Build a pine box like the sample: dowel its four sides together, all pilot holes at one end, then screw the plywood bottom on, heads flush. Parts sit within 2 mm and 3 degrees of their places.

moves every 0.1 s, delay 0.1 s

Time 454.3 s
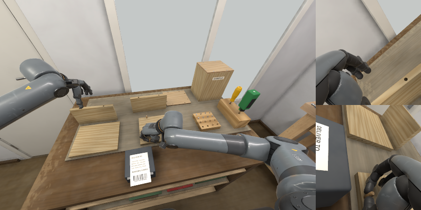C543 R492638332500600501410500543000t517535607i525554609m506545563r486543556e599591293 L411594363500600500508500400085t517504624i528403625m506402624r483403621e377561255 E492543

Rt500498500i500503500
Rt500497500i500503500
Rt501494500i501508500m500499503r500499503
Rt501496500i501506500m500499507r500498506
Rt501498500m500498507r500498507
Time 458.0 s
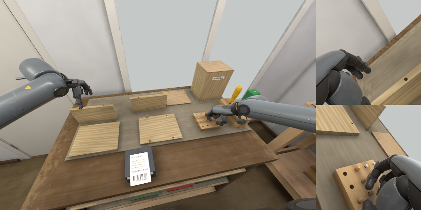C543 R581629356500600501433500574008t517529607i525563609m506544575r487540566e625543264 L411594363500600500508500400085t517504624i528403625m506402624r483403621e377561255 E492543

R500512498
R500512498
R500509499
hold
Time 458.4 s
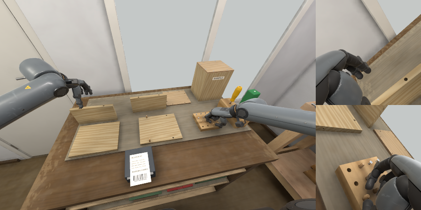C543 R581634356500600500433500574008t517529607i525563609m506544575r487540566e626545264 L411594363500600500508500400085t517504624i528403625m506402624r483403621e377561255 E492543

R500501500
hold
hold
Rt500504500i500495500
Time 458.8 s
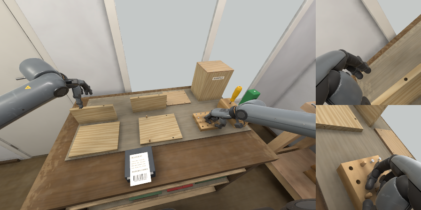C543 R581635356500600501433499574007t517529607i525563609m506544575r487540566e626546264 L411594363500600500508500400085t517504624i528403625m506402624r483403621e377561255 E492543

Rt500505500
Ri500495499
Rt500503500i500495499
Ri500495500
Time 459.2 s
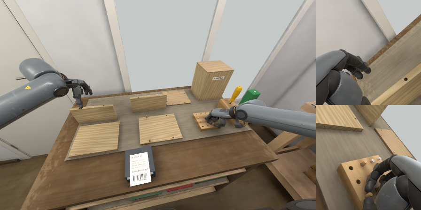C543 R581635356500600500433500574000t517534607i525557609m506544575r487540566e626546264 L411594363500600500508500400085t517504624i528403625m506402624r483403621e377561255 E492543

Rt500502500i500496500
Rt500500499i500499499
Rt501506497i500495496m500500498r500500498
Rt502511494i499490493m500500497r500500497
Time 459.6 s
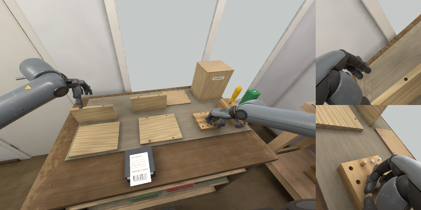C543 R581635356500600501433500574000t517534607i525554609m506544575r487540566e626546264 L411594363500600500508500400085t517504624i528403625m506402624r483403621e377561255 E492543

Rt502514493i499488492
Rt502511494m500500497r500500497
Rt502508497i500491495m500500497r500500497
R500498500t502505498i500494497m500500497
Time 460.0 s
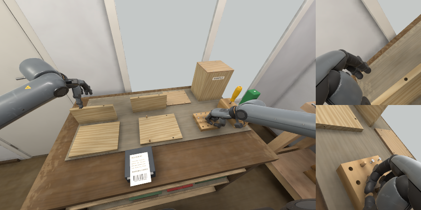C543 R581635356500600501433500574000t517536606i525554608m506544571r487540563e626546264 L411594363500600500508500400085t517504624i528403625m506402624r483403621e377561255 E492543

R500492500m500500497r500500497
R500484500m500500497
R500475500m500500497r500501497
R499466500
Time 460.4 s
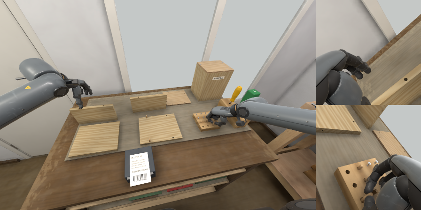C543 R581630356500600501433500574000t517536607i525554609m506544567r487540559e625544264 L411594363500600500508500400085t517504624i528403625m506402624r483403621e377561255 E492543

R496457501m500500497r500501498
R493450502500499500500
R491447503
R491447503499499500500t501507497i499492495m500501499r500501499
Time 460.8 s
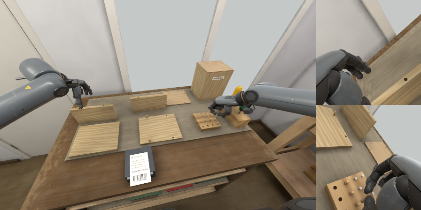C543 R579611356500600501433499574000t517536607i525554609m506544564r487542557e623533261 L411594363500600500508500400085t517504624i528403625m506402624r483403621e377561255 E492543

R491447503499498500500t502508496i499491494
R490449503t502508497r500501499
R486454504500498500500
R481461507500498500500t502505498i500493496
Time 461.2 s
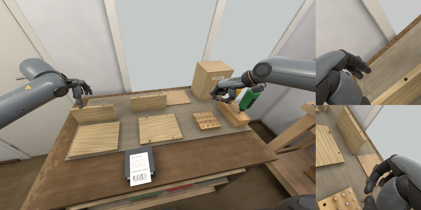C543 R575589358500600501431500573000t517536607i525554609m506545563r486543556e621526258 L411594363500600500508500400085t517504624i528403625m506402624r483403621e377561255 E492543

R473472510500498500500
R465484512500497500500e505536530
R457493515500496500500
R451497517500495500500
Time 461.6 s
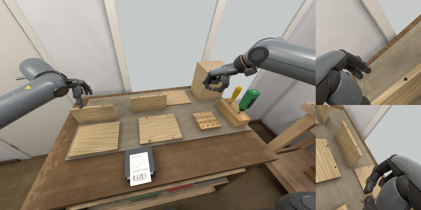C543 R562578362500600501428500570000t517536607i525554609m506545563r486543556e623536266 L411594363500600500508500400085t517504624i528403625m506402624r483403621e377561256 E492543

R449500517500495500500 L499500500
R449501517500495500500
R449501516500495501500t502506498
R452504515501496501500
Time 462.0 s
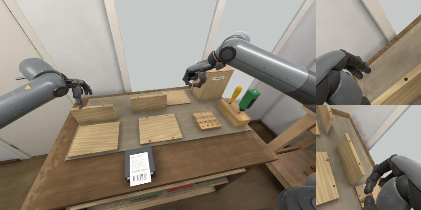C543 R540578369500600500423500564000t517536607i525554609m506545563r486543556e617552287 L411594363500600500508500400085t517504624i528403625m506402624r483403621e377560255 E492543

R461512513501497500500t502508497i499491495
R470523510501497500500t502509496i499490493
R478534507t502511495i499489492e489513510
R485543505500498501500t503512494i499488491
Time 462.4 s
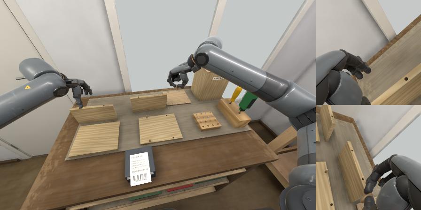C543 R524585375501600500420500560000t517536607i525554609m506545563r486543556e606559300 L411594363500600500508500400085t517504624i528403625m506402624r483403621e378560255 E492543

R490549503t503514493i499486490
R491552503501499500500t503511495i499489492
R491552503501499500500t502509496i499490493
R491552502t502506498i499493495
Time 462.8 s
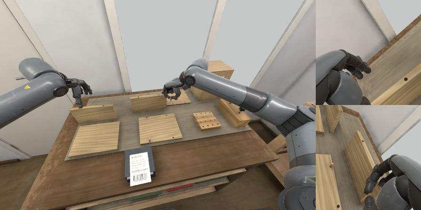C543 R519606376500600500419500559000t516536607i525554609m506545563r486543556e603567301 L411594363500600500508500400085t517504624i528403625m506402624r483403621e377560255 E492543

R493548502500499500500
R494542502t503507497
R497531501
R499521500t502505498
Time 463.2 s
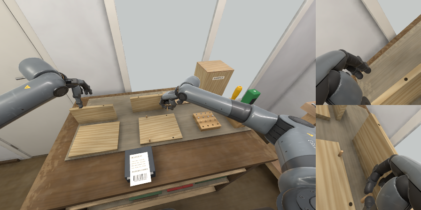C543 R516626377501600500418501558000t517536607i525554609m506545563r486543556e600576301 L411594363500600500508500400085t517504624i528403625m506402624r483403621e377560255 E492543

R500509500
hold
hold
R498504498
R497508496
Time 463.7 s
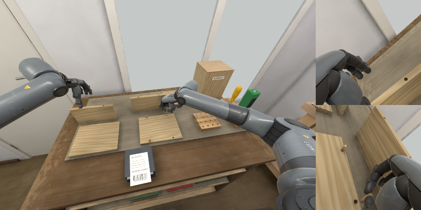C543 R516629377501600500418500558000t517535607i525554609m506545563r486543556e599578301 L411594363500600500508500400085t517504624i528403625m506402624r483403621e377560255 E492543

R498508497
R499506499
R500507499
R500507499
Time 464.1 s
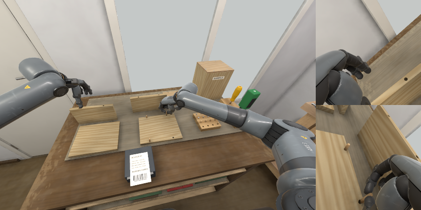C543 R515632377500600500418500558000t517535607i525554609m506545563r486543556e599580300 L411594363500600500508500400085t517504624i528403625m506402624r483403621e377560255 E492543

R500508500
R501510500t502506498
R500511500t502507497
R500512500500500500500t502509497i499492496
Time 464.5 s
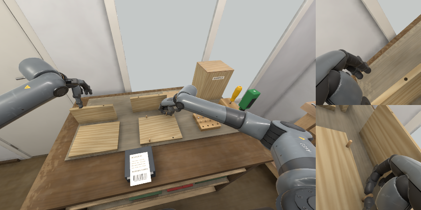C543 R515635377500600501418500558000t517534607i525553608m506545563r486543556e598581300 L411594363500600500508500400085t517504624i528403625m506402624r483403621e377560256 E492543

R501510500t502511496i499491495
Rt503512495i499490494
R500498501t501509496i499493496
R500494500t501509496i499492496
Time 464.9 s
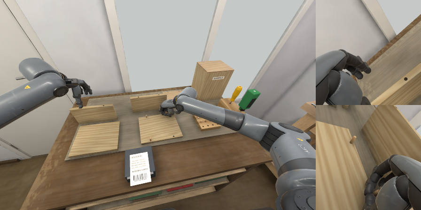C543 R515638376500600501418500558000t518539606i524550606m506545563r486543556e598582299 L411594363500600500508500400085t517504624i528403625m506402624r483403621e377560255 E492543

R500494500t501508497i499493496
Rt501505498i499495497
Rt501504499i499496498
hold
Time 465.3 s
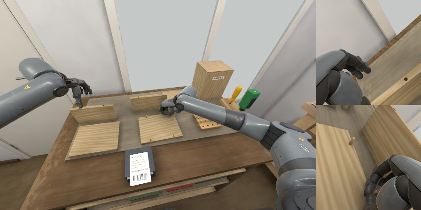C543 R515637376500600501418500558000t517541606i524549607m506545563r486543556e598582300 L411594363500600500508500400085t517504624i528403625m506402624r483403621e377560255 E492543

hold
Rt502505498i500495497
hold
hold
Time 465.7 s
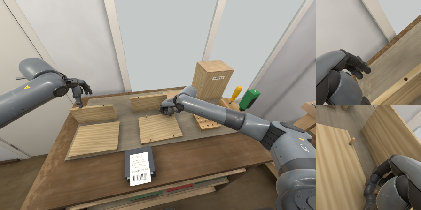C543 R515637376500600501418500558000t517541606i524549608m506545563r486543556e598582300 L411594363500600500508500400085t517504624i528403625m506402624r483403621e377560255 E492543

Rt502504498i500496497m500500501r500500501
Rt501498500i500504500m500499505r500499505
Rt500491501i501512501m500499509r500498508
Rt500489501i501514501m500501508r500500507
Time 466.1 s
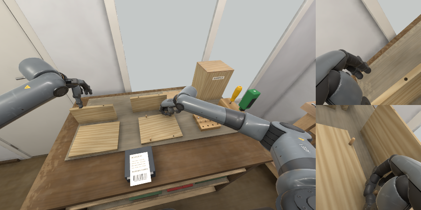C543 R515637376500600501418500558000t517541606i524549608m506544565r487542557e598582300 L411594363500600500508500400085t517504624i528403625m506402624r483403621e377560255 E492543

Rt500491501i501511501m500501506r500499506
Rm500500504
hold
hold
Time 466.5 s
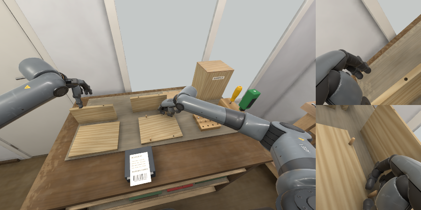C543 R515637376500600501418500558007t517530607i525563609m506544574r487541566e598582300 L411594363500600500508500400085t517504624i528403625m506402624r483403621e377560255 E492543

R500496500
R500489500e502492502
R502484499
R507483497500501500500
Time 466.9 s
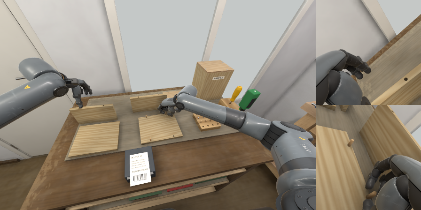C543 R515635376500600501418500558007t517530607i525563609m506544575r487540566e599580300 L411594363500600500508500400085t517504624i528403625m506402624r483403621e377560255 E492543

R518486495500502500500
R533491492500504500500
R544495489500506500500
R549496487500507500500
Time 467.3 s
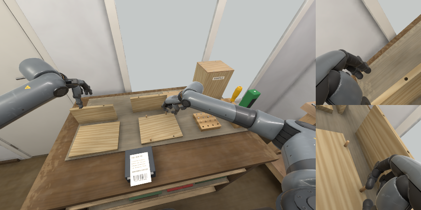C543 R523629374500600501420500560007t517530607i525563609m506544575r487540566e605576296 L411594363501600500508500400085t517504624i528403625m506402624r483403621e378560255 E492543

R550496487499507500500
R550496487499507500500
R551496487500507500500
R551497487500507500500e520466469
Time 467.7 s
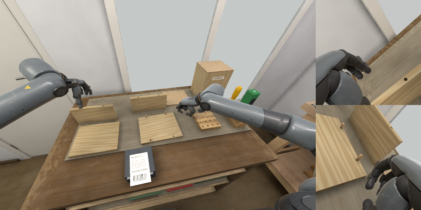C543 R544627369500600501427500568007t517530607i525563609m506544575r487540566e617568283 L411594363501600500508500400085t517504624i528403625m506402624r483403621e377560255 E492543

R550497487499506500500
R550496487499506500500
R551496487500507500500
R551496487500507500500
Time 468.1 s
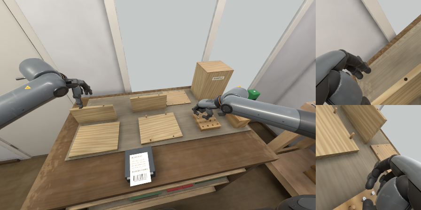C543 R566626363500600501434499575007t517530607i525563609m506544575r487540566e624553270 L411594363501600500508500400085t517504624i528403625m506402624r483403621e377561255 E492543

R546498488499506500500
R537502490499505500500
R524508494500504499500
R511514498
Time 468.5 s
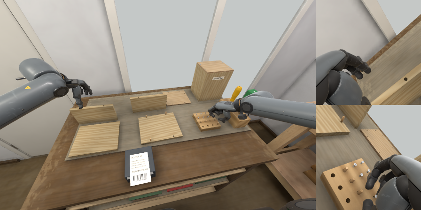C543 R586625358500600501441499581007t517530607i525563609m506544575r487540566e625539263 L411594363501600500508500400085t517504624i528403625m506402624r483403621e377561255 E492543

R503514499
hold
hold
hold
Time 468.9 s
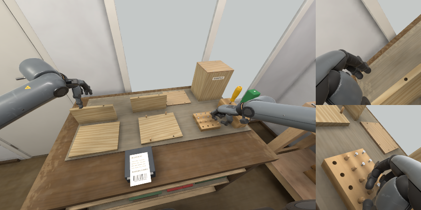C543 R589630357500600501443500582007t517530607i525563609m506544575r487540566e625540262 L411594363500600500508500400085t517504624i528403625m506402624r483403621e377561255 E492543

hold
hold
R500507500
R501512500
R501513499
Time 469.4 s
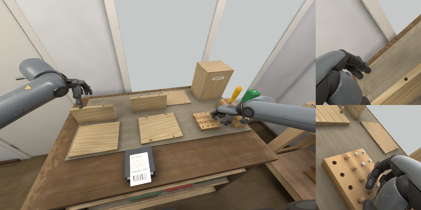C543 R589631358501600501443500582007t517530607i525563609m506544575r487540566e625541263 L411594363500600500508500400085t517504624i528403625m506402624r483403621e377561255 E492543

R500510499
R499506499
hold
hold
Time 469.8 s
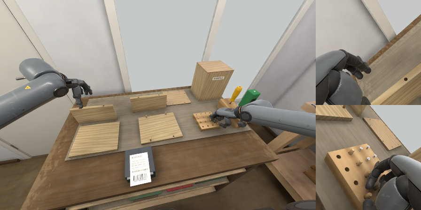C543 R589635357501600501443500582007t517530607i525563609m506544575r487540566e626544263 L411594363500600500508500400085t517504624i528403625m506402624r483403621e377560255 E492543

hold
hold
hold
hold
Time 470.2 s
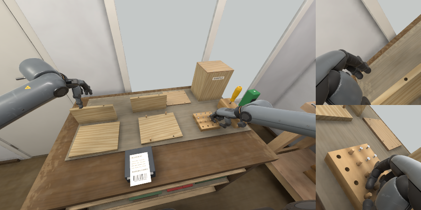C543 R589635357501600501443500582007t517530607i525563609m506544575r487540566e626544263 L411594363500600500508500400085t517504624i528403625m506402624r483403621e377560255 E492543

hold
Rt500506500i500495500
R500500500
Rt500505500i500495500
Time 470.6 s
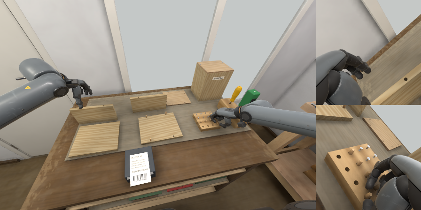C543 R589635357501600501443500582006t517531607i525562609m506544575r487540566e626544263 L411594363500600500508500400085t517504624i528403625m506402624r483403621e377560255 E492543

Ri500495500
Rt500501500i500495500
Rt500502500i500495500
Rt500501499i500498499
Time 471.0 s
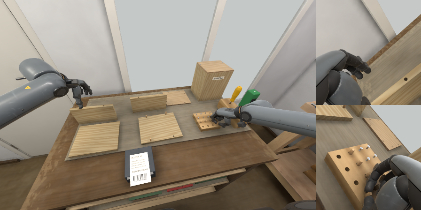C543 R589635357501600501443500582000t517535608i525556609m506544575r487540566e626544263 L411594363500600500508500400085t517504624i528403625m506402624r483403621e377560255 E492543

Rt501507496i499494495m500500497r500500498
Rt502513493i499489492r500500497
Rt503513493i499489492m500500497
Rt503514493i499487492m500500497r500500497
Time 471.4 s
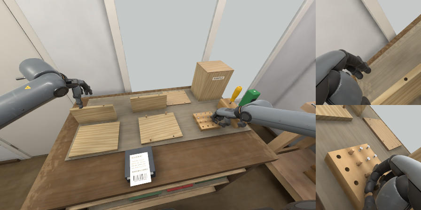C543 R589635357501600501443500582000t517536607i525555608m506544573r487541565e626544263 L411594363500600500508500400085t517504624i528403625m506402624r483403621e377561255 E492543

Rm500500497r500500497
R500497500m500500497
R500491500m500500497r500500497
R500482500
